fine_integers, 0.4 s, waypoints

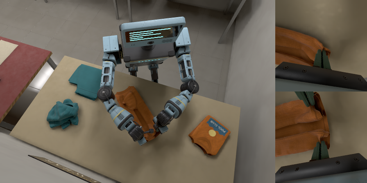R 660 -119 68, -1 15 -99, 94 34 4, 3. L 614 0 67, 8 -12 -99, 93 36 3, 2. Base. Camera 891 -145 1239, -45 3 -89, 13 99 -3
66020,-11887,6839,-17412,-24877,-1793,340,61428,31,6716,17077,24709,-855,247,0,0,0

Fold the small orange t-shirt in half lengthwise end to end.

64548,-12444,9880,-17453,-25010,-2167,280,60008,-462,9815,17028,24590,-531,351,-11,17,-2
